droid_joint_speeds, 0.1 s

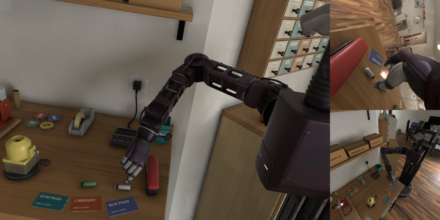R joints 96 44 -117 113 78 -22 -32, 482 -43 64, 46 5 -89, -11 99 0, 35, tips 13 6 105, 13 70 105, 5 37 63, -9 34 56, -18 33 50. Torso joints 691. Camera 394 573 608, 1 -89 -45, -99 -8 14

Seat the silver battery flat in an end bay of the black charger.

[-0.16, -0.05, -0.01, -0.12, -0.11, 0.08, -0.01, 0.62, 0.000, 0.031, -0.005, 0.000, -0.024, -0.004, 0.001, 0.006, -0.010, 0.000, 0.000, 0.000, 0.000, 0.000, 0.000, 0.000]
